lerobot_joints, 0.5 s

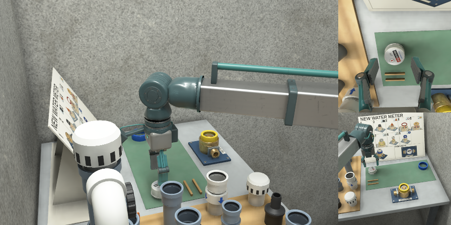R joints 29 91 164 166 0 -91 -30, 740 -386 69, 1 0 -100, 1 -100 0, 64. Torso joints 592. Camera 924 369 594, -25 -87 -42, -96 28 -1
{"j1.pos": 29.3, "j2.pos": 91.2, "j3.pos": 163.8, "j4.pos": 165.5, "j5.pos": 0.1, "j6.pos": -90.8, "j7.pos": -30.1, "grip.pos": 67, "t1.pos": 591.8}

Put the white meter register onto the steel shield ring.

{"j1.pos": 29.4, "j2.pos": 89.2, "j3.pos": 162.3, "j4.pos": 164.0, "j5.pos": 0.1, "j6.pos": -88.8, "j7.pos": -30.2, "grip.pos": 67, "t1.pos": 591.8}
